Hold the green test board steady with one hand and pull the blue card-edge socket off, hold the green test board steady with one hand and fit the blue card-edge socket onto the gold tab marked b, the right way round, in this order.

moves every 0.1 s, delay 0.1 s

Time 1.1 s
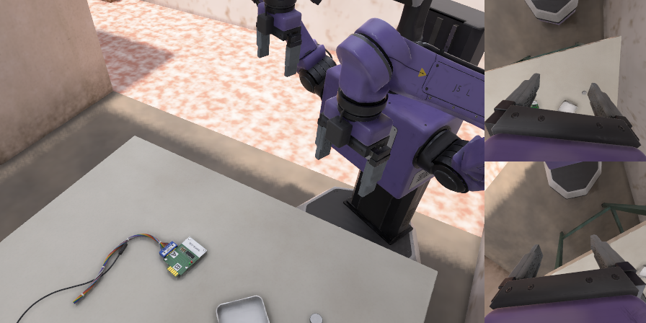C545 R515615447500600500556500417094e514598522 L539618362500600500556500417094e615599362

hold
B502500504
B509500515
B518500530
B527501545
R499501497 L500502497 B534502557
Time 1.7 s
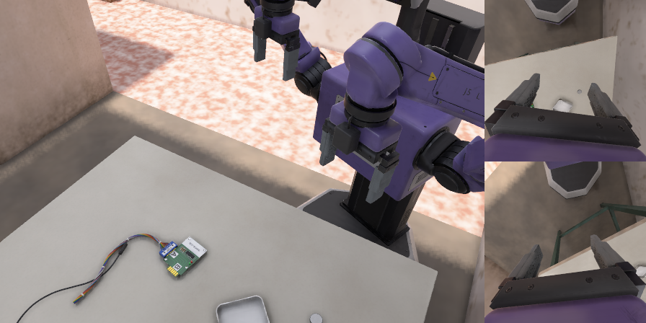C545 R511615434500600500564500423094e505598511 L543618351500600500564500423094e617599359

B540502566
B543503571
R500500499 B545503575
B545503574
B543503569
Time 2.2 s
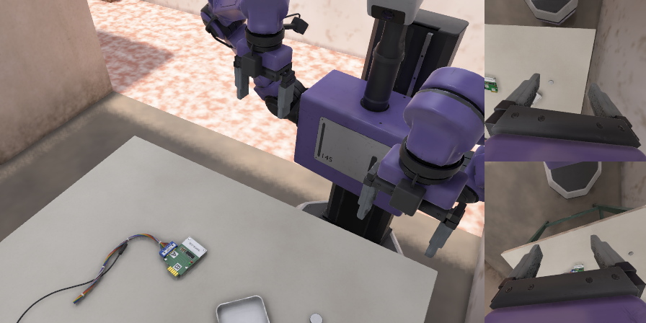C545 R505615399500600500580500440094e480598469 L557618326500600500580500440094e628599352

B538502564
B532502553
B525501541
B517501527
L499499501 B508501512
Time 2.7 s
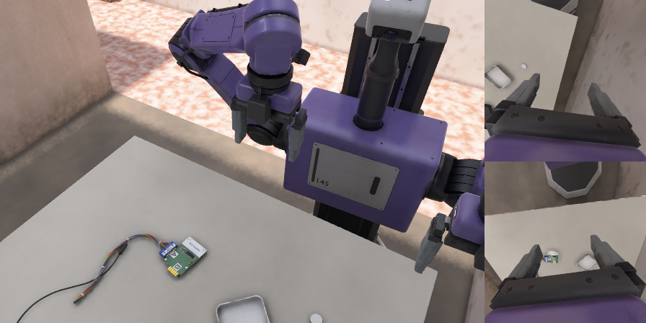C545 R507615372500600500589500455094e469598437 L570618310500600500590500455094e636599349

R499499503
L499498502
hold
hold
hold
